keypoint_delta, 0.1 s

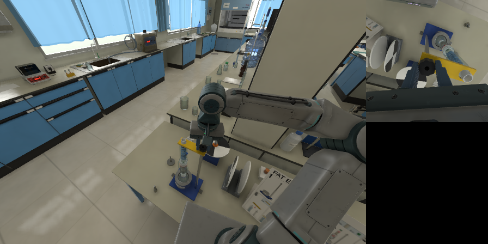R 80 402 294, 0 100 0, -99 0 11, 31. Base. Camera 843, 0 67 74, 100 0 0

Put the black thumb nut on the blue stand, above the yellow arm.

R500500500493500496507500504 B500500500
